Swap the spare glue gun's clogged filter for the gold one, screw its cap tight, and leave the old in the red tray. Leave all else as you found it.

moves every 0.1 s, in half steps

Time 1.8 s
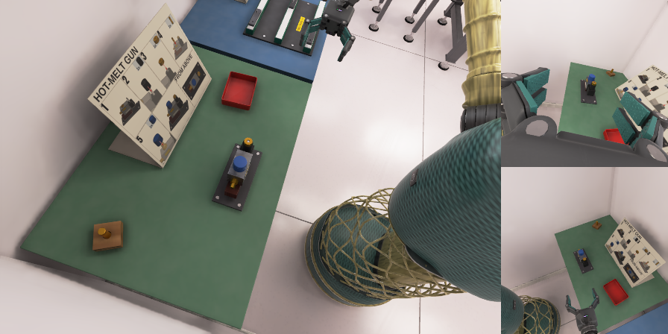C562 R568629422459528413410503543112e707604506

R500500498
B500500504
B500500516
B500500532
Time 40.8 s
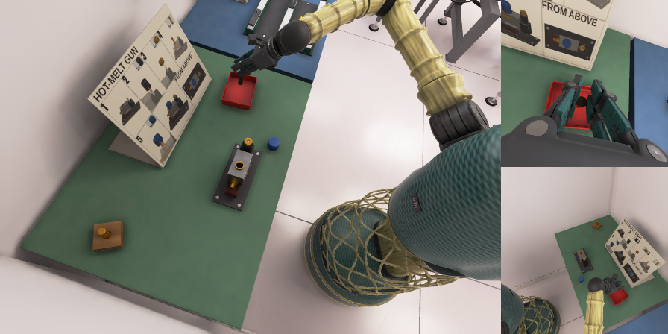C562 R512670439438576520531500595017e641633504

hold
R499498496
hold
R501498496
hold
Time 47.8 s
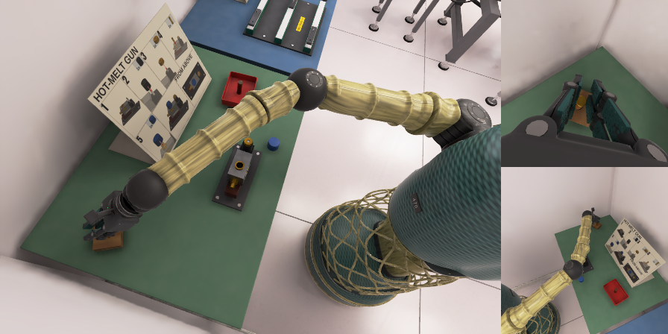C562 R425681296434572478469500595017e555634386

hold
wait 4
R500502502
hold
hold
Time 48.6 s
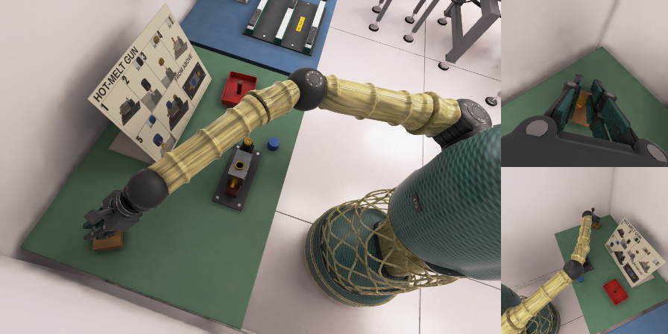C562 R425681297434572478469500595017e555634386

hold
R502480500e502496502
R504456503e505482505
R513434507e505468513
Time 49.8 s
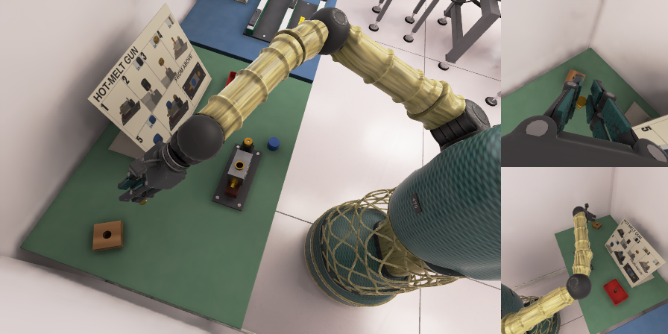C562 R454648313433571479470500595017e566612418

R593494555500504498500e540476587
R595500554500504498500e542482586
R596502552501504496500e543486580
R596502552501504496500e544488574
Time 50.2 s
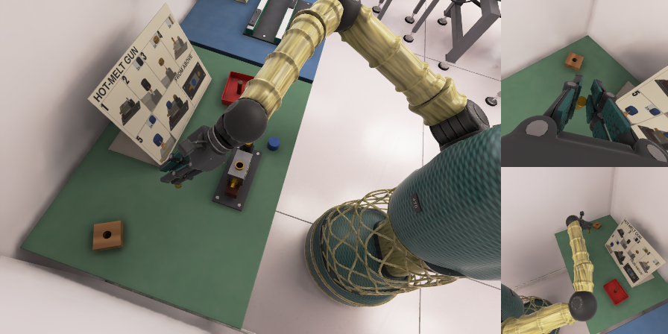C562 R475648325433571481473500596017e575608437

R594500551500504498500e547488573
R593500553500506498500e547492571
R596502552e548494567
R594502551500504498500e550496565
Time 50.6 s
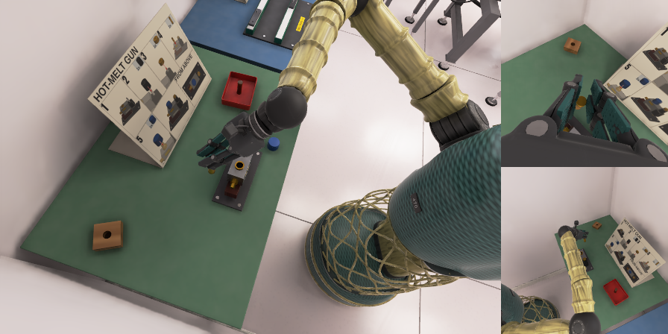C562 R493648336432571483476500597017e586606453

R592504551500504498500e551498561
R583512545500504498500e545502552
R568522536502504498500e534508544
R539534520e517514528
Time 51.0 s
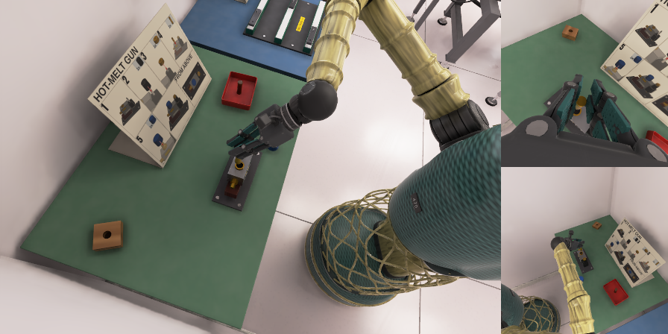C562 R512651346431571485479500598017e595606466

R515540509
R502528502
hold
hold
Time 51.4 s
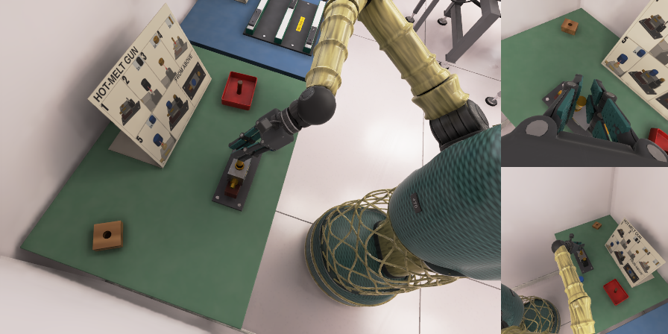C562 R513655347432572486479500598017e596608467

hold
R501500496
hold
R500502498
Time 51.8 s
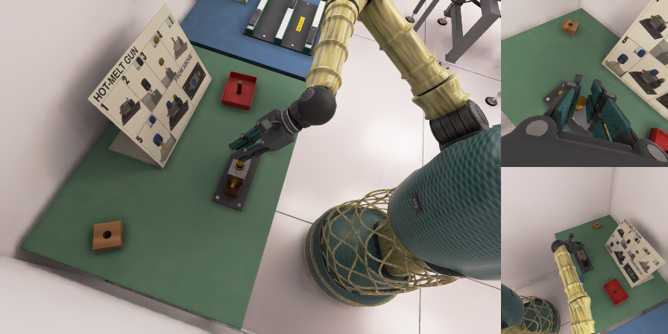C562 R513655347432572486479500598017e596608467

R500508500
R500512500
R500512498
R500510498
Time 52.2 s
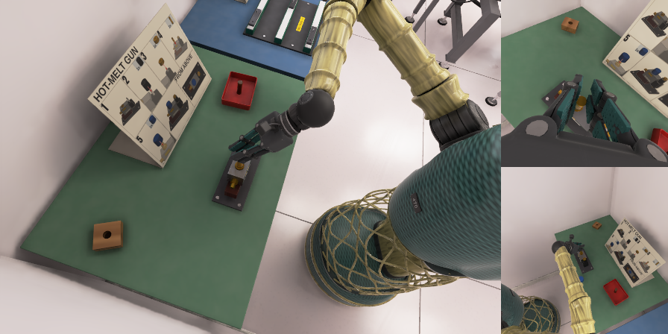C562 R513658347432572486479500598017e595609467

R500512498
R500510500
hold
hold
hold
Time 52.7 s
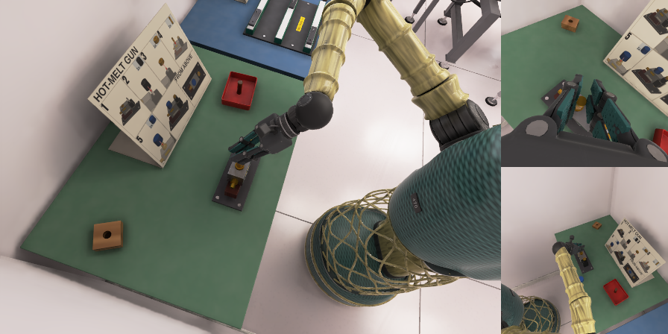C562 R513660347432572486479500598017e595610467

hold
R500512500e496512501
R500526498
R500532498
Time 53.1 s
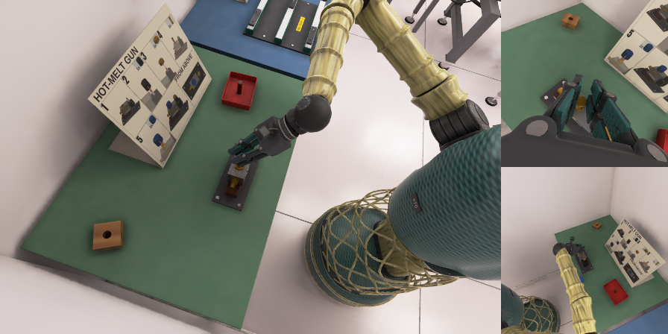C562 R513663347432572486479500598017e594611467

R500532500
R500524500
R500518500500500500522
R502510498
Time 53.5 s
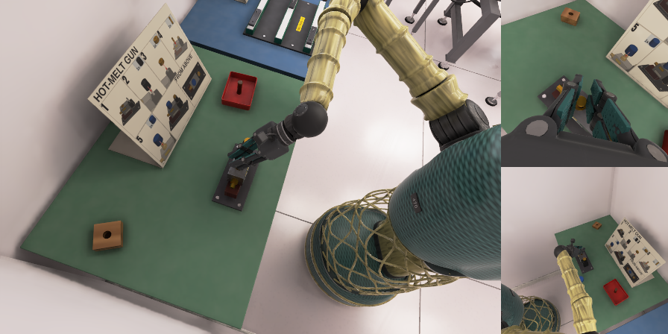C562 R513668347432572486479500598017e593613467

hold
hold
R500500500
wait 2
R500478498e502500502
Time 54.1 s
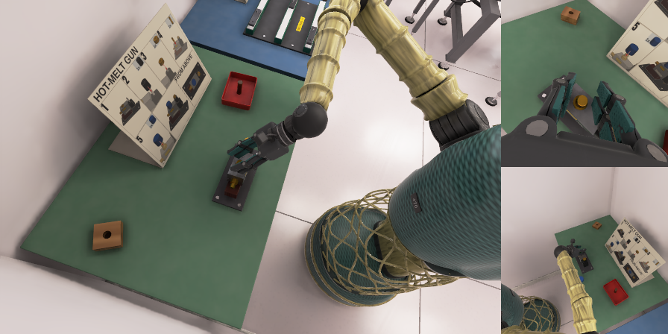C562 R513669347432572486479500598040e593613467

R504458503500500498500
R520450520502500490500
R539450540504498482500
R554468558505498475500e547488538
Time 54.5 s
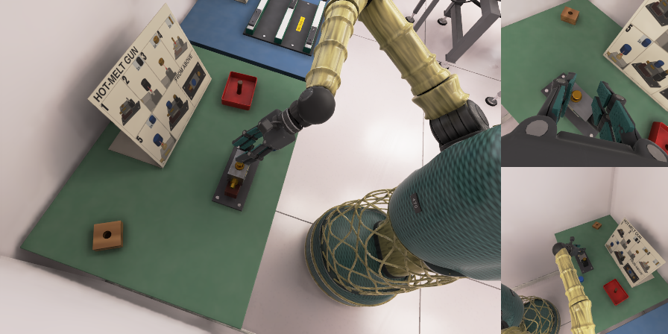C562 R516660350435575486479500598040e599609471

R564490570509498467500e548502544
R569502575509496465500e550506545
R571504575509496465503e549508542
R569508571509498465503e542510535
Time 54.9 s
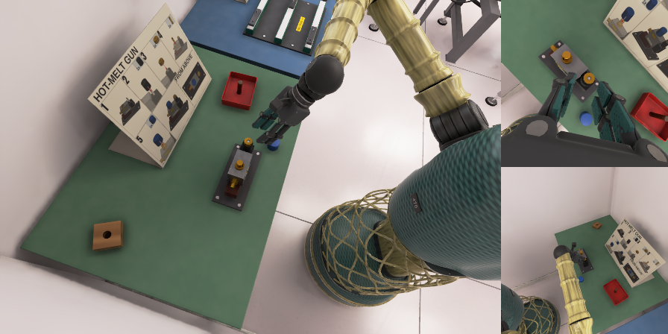C562 R532658367457590490476499597040e610610481

R562516566509498463510e533514529
R550538555509498463500
R539562540509498463512
R522584523509498467500
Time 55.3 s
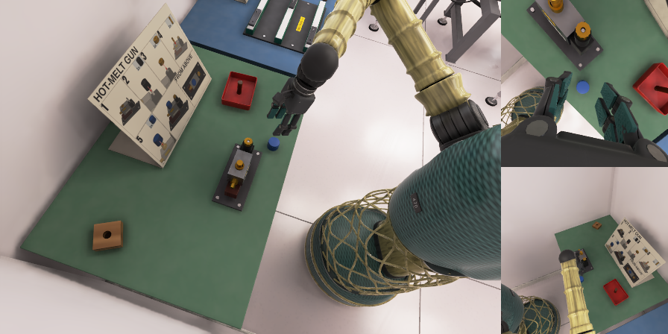C562 R543666380482598495474500597061e615614486

R509592508508498471507e468526487
R504576501506498479500e468524485
R502554498505498485500
R502526500
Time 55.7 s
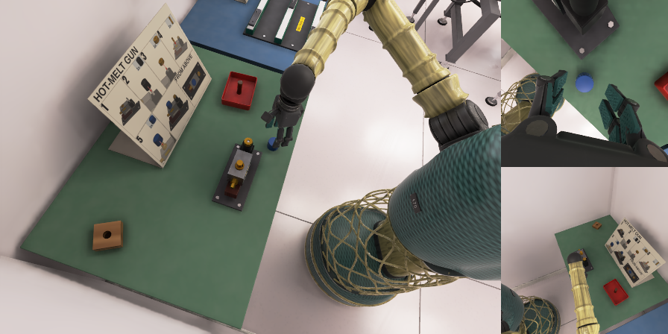C562 R544682381499600500473500596068e609619483

R500508498500500498500
hold
hold
R500516500
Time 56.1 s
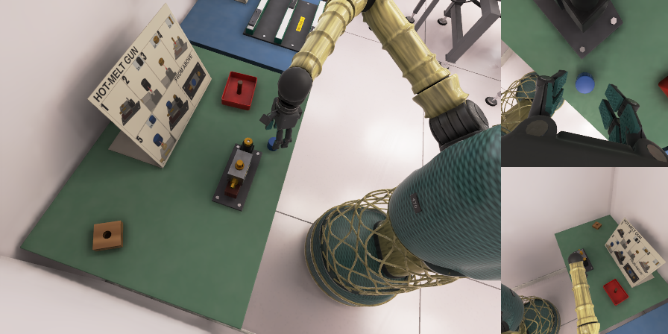C562 R544683381500600500473500596067e608619483

R502532500500500500494
R502540500
R500540500500500500491
R500536500e495518503
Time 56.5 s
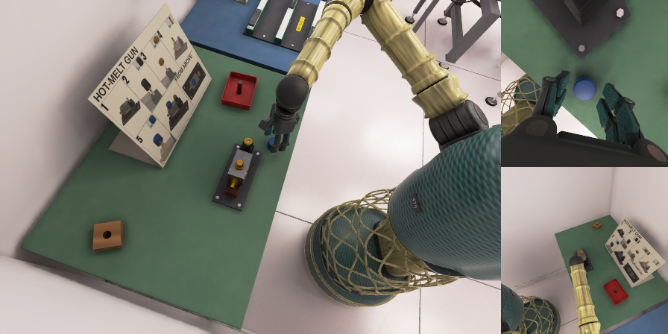C562 R545692381500600500473500596057e607621483

R500530498e495518503
R502518498
hold
hold
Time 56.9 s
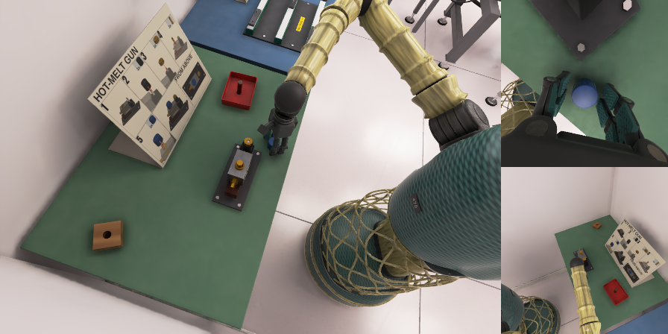C562 R545696381500600500473500596057e607624483

R500498500500500500460
R500500500500500500460
R500500500500500500460
R500500498500500500460
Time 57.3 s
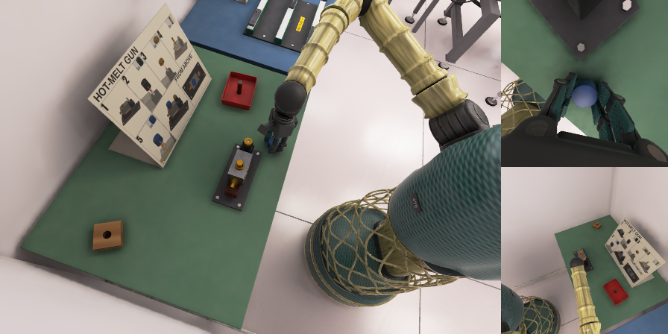C562 R545696381500600500473500596037e607624483

R500500498500500500490
R500500498500500500490
R500500498500500500490
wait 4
R500478500500498500500
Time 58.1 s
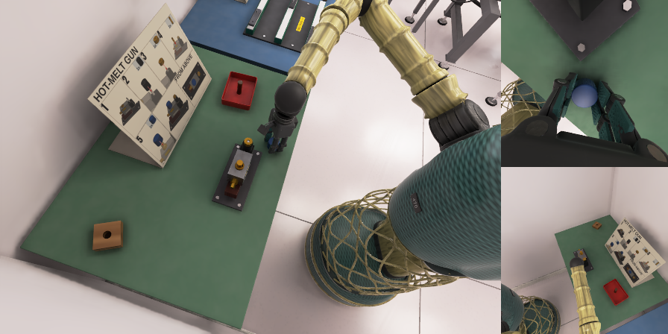C562 R545695381500600500473500596037e607623483

R500454500
R500428498500496500500e508478500
R500410498500496500500e511470498
R496400497500496500500e508462491
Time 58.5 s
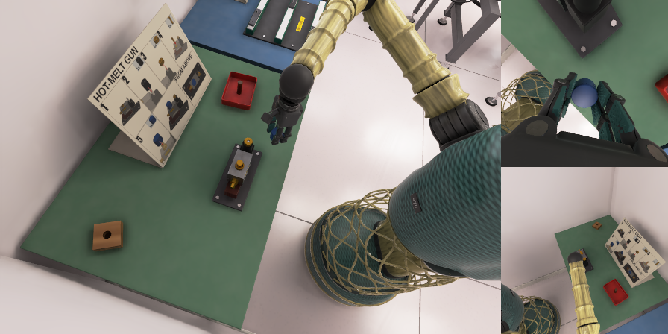C562 R545681381500600499470501596037e609618483

R492402488502494500500e497460483
R474416468502494498500e475460464
R455434452500494498500e457460449
R442462435500494500500e443468438
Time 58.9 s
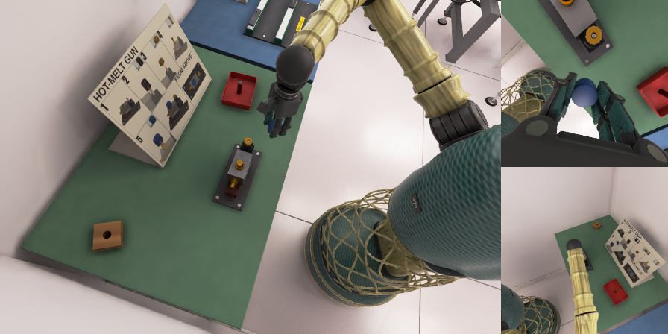C562 R537661373501600500466501594037e604610476

R435484428e436478430
R433498425500496502500e435486426
R432500423500494502500e438490424
R432502423500496502500e440492423
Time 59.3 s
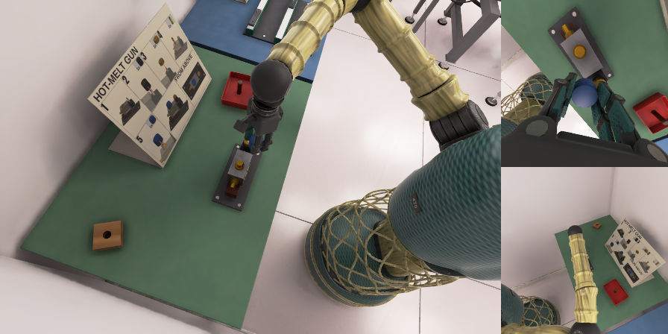C562 R523660357501600500462500593037e590606459

R437506428500498502500e446496426
R455516448500498502500
R477524473500498502500
R491518492
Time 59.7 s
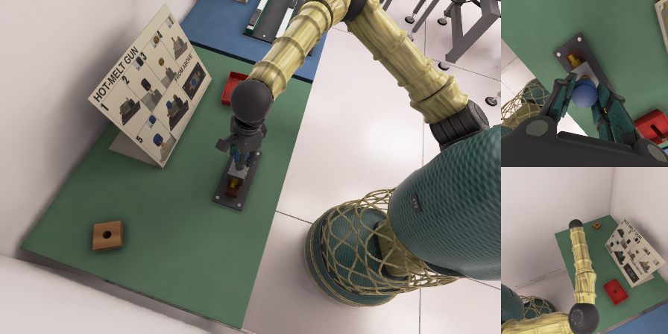C562 R514664347501600500461500592037e581606447

hold
R500500498
R500500498
R500502500
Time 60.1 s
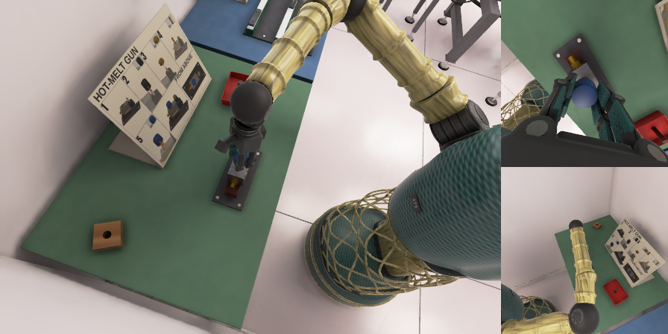C562 R514664347500600500461500592037e581606447

R500512500
R500524502
R500528502
R500524500
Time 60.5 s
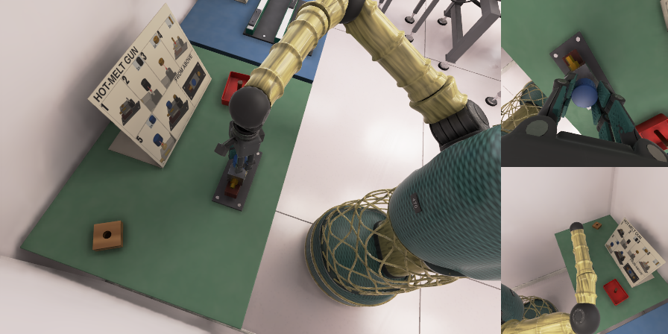C562 R514669347500600500461500592037e581607447

R500518498e495514503
R500514498500506500500
R500508500500542500500
R502508500500580500500e507484497
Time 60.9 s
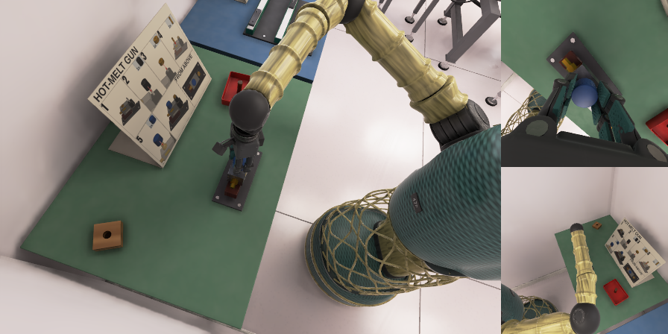C562 R514671347500600500482500598037e580608447

R500508498500596500500e505484495
R498502498500600500500e506476491
R498502498500600500500
R498502498500600500500e508474491
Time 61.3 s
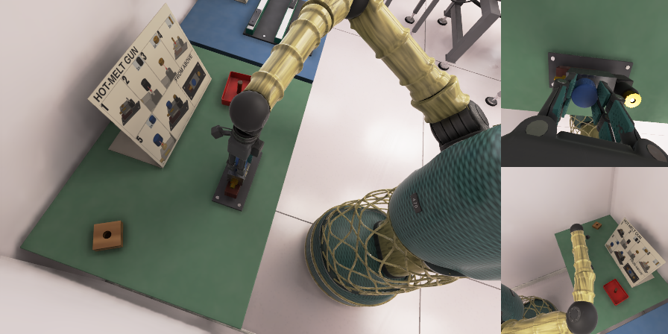C562 R514672347500600500555500584037e582602446

R500502498500600500500
R500502498500598500500e508472489
R500502498500598500500
R500502498500600500500e509472487
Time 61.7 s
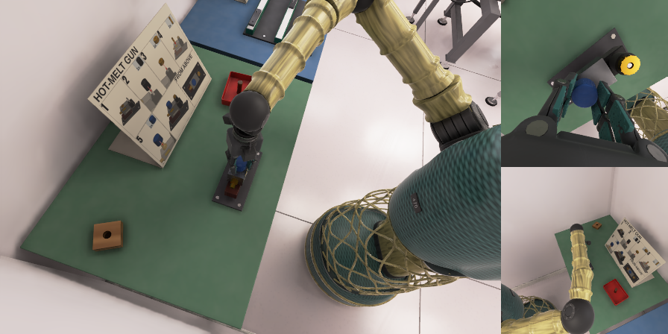C562 R514672347500600500597500523037e584596443

R500502498500600500500
R500502498500598500500e509470485
R500502498500598500500
R500502498500600500500e510468482
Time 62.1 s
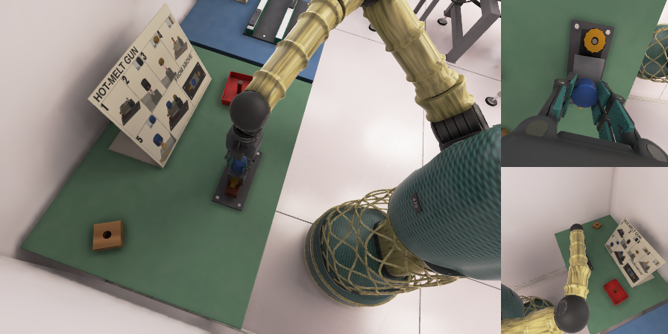C562 R514672347500600500591500458037e586589440

R500502498500600500500
R500502498500598500500e513464478
R500502498500598500500
R500502498500600500500e514464472
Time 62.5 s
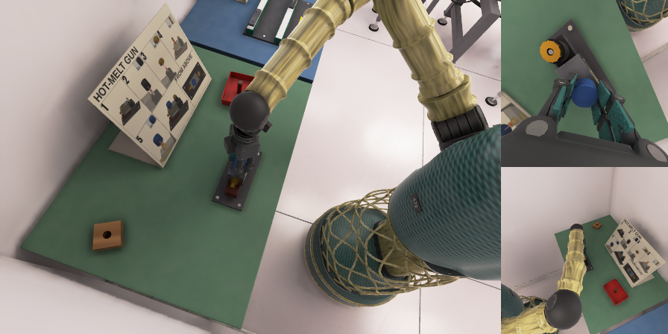C562 R514672347500600500527500404037e589581435

R500502498500600498500
R500502498498598500500e515462468
R500502498500598500500
R500502498500600500500e516460462
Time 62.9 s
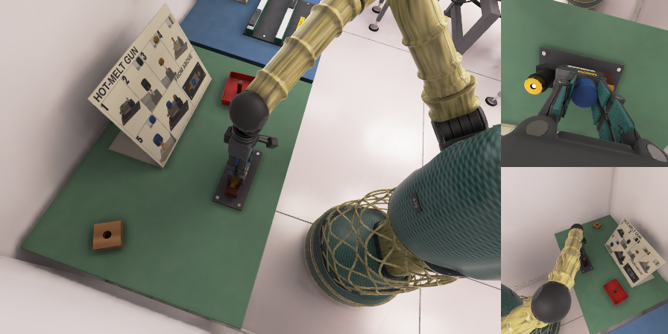C562 R514672347500600500462500408037e593572428

R501502496500600500500
R501502496500598500500e517460455
R501502496500598500500
R501502496500600500500e521460447
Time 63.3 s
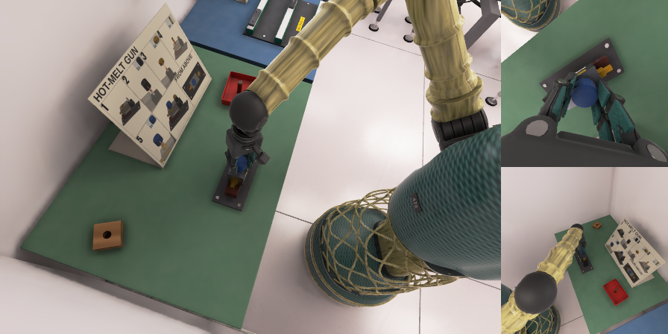C562 R514672347500600500409500460037e597563418

R501502496500600500500
R501502496500592500500e520464443
R501500496500556500500
hold
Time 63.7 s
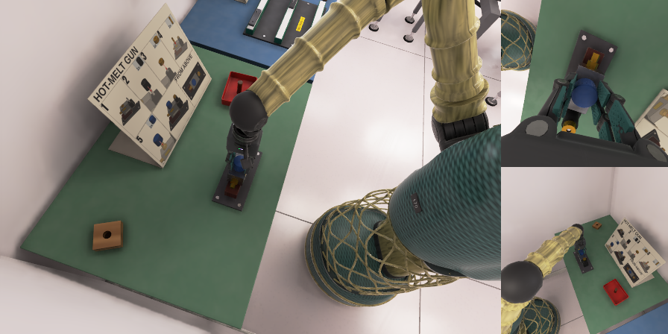C562 R514672347500600500402500522037e601556408

R501500496500502500500
hold
R501502496500498500516
hold
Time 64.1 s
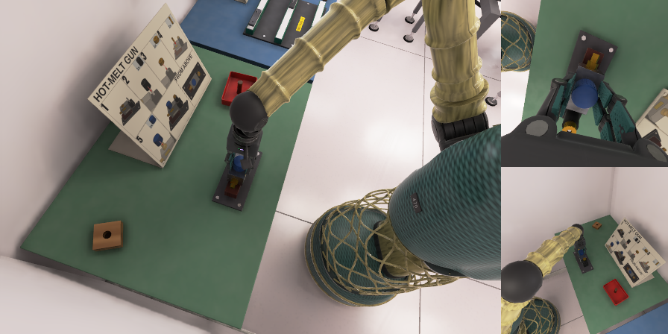C562 R514672347500600500402500522051e601556407

hold
R500498502500500500500
R500498502500494500500
R500498500500456500500
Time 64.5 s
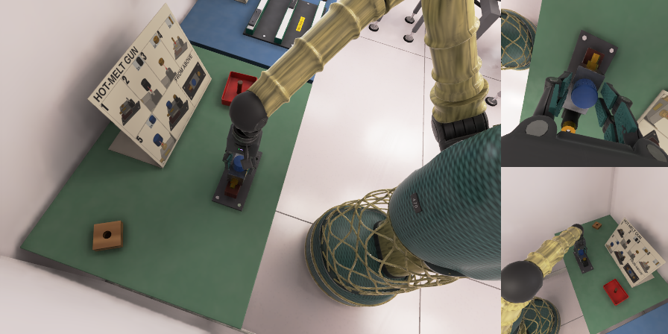C562 R514672347500600500401500515053e601556407

R500500498500414500500e481534555
R500500500500398500500
R500500502500396500500e477546563
R500500498500396500500
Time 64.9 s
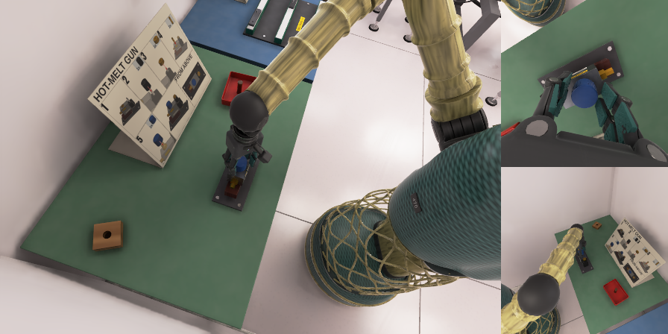C562 R514672347500600500419500442053e596564420

R500500498500396500500e478548551
R500500500500396500500
R500502500500396500500e479546543
R500500500500396500500
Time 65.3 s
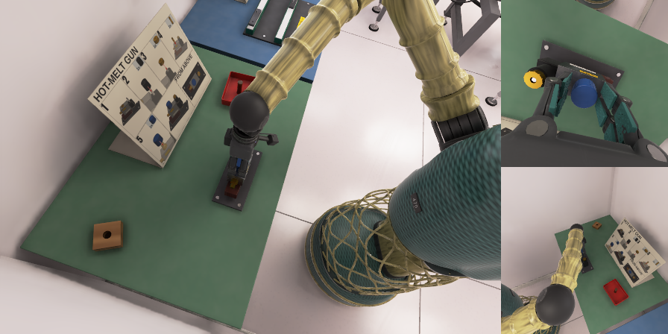C562 R514672347500600500485500401053e592574430

R500500500500396500500e483544533
R500500498500396500500
R500500498500396500500e484544527
R500500498500396500500
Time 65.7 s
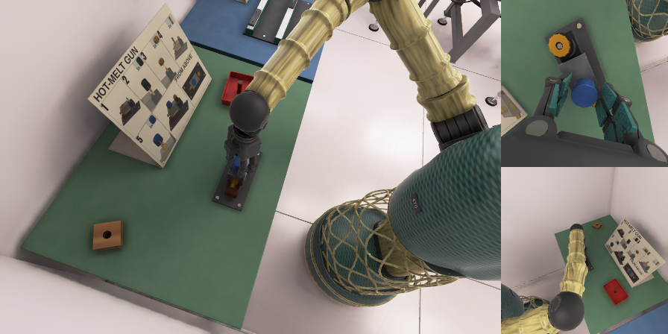C562 R514672347500600500553500415053e588584437

R500502500500396500500e485542525
R500500500500396500500
R502500500500396500500e488536520
R502500498500394500500
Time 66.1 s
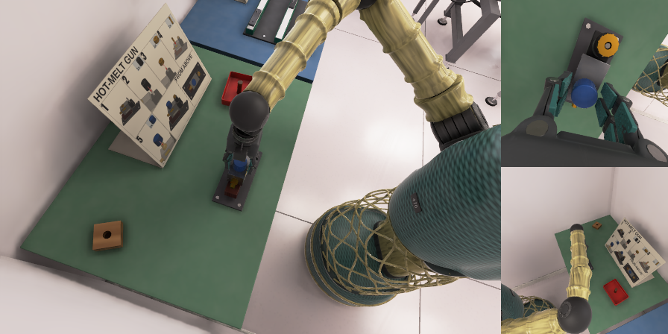C562 R514672347500600500599500489053e585592442

R500500500500394500500e489536516
R500500500500396500500
R500500500500396500500e489534512
R500498498500396500500
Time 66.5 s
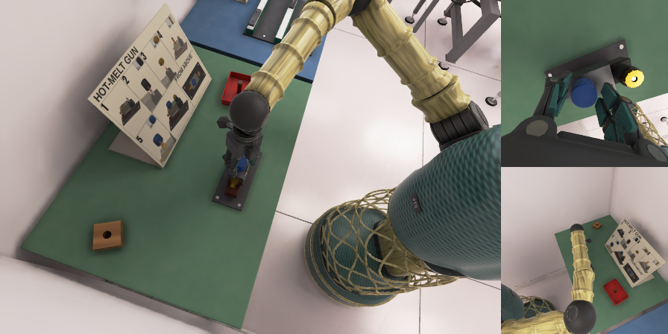C562 R514672347500600500576500565053e583599445

R500500500500404500500e492528511
R500500500500440500500
hold
hold
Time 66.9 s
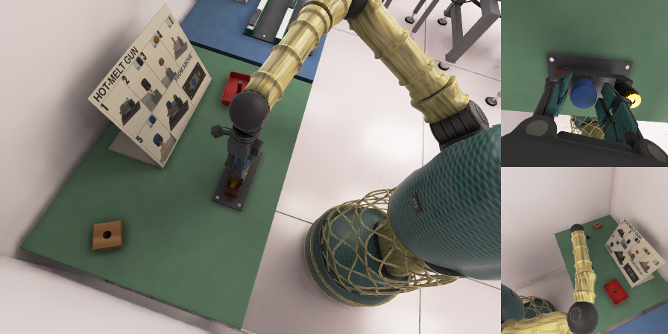C562 R514672347500600500548500588053e582603446

R500500498500500500460
R500500498500500500460
R500500500500500500460
R500498500500500500461
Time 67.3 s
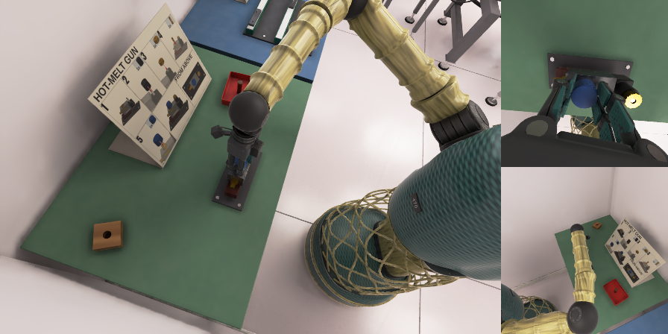C562 R514672347500600500548500588038e582603446

R500498500500508500500
R500498500500546500500e505488497
R502498502500586500500
R502500502500602500500e510472492
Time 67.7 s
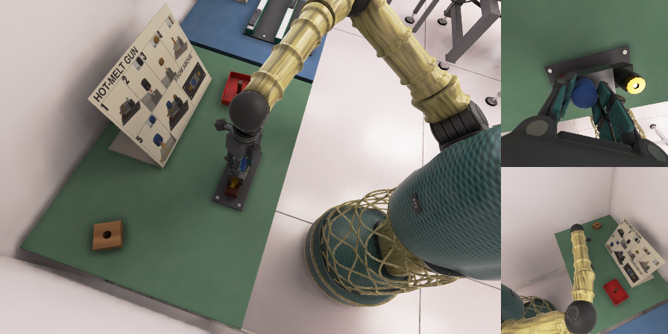C562 R514672347500600500581500559038e583600445

R500500500500604500500
R500500500500606500500e510470490
R500500500502606500500
R500500502500604500500e511466484
